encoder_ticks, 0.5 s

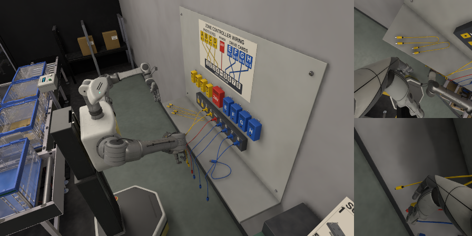R joints 71 0 -108 72 -147 78 -90, 511 68 552, 10 -41 -91, 97 25 0, 11, tips 17 32 122, 18 70 123, 7 47 80, -11 43 71. L joints 10 86 -5 92 -61 89 -109, 463 408 990, -24 -89 -38, -37 -28 89, 104, tips 9 10 133, 25 -112 135, 6 -113 135, -11 -113 131. Torso joints 632. Base. Camera 160 -1030 1856, 24 76 -60, 93 -37 -10
2861,2044,814,2864,378,2930,1021,11,17,32,122,18,70,123,7,47,80,-11,43,71,2167,3029,1989,3098,1358,3059,812,104,9,10,133,25,-112,135,6,-113,135,-11,-113,131,632,0,0,2048

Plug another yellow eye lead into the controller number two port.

2921,2064,838,2958,422,2989,1038,10,17,32,122,18,70,123,7,47,80,-11,43,71,2168,3029,1989,3098,1357,3059,812,104,9,10,133,25,-112,135,7,-113,135,-11,-113,131,632,0,0,2048
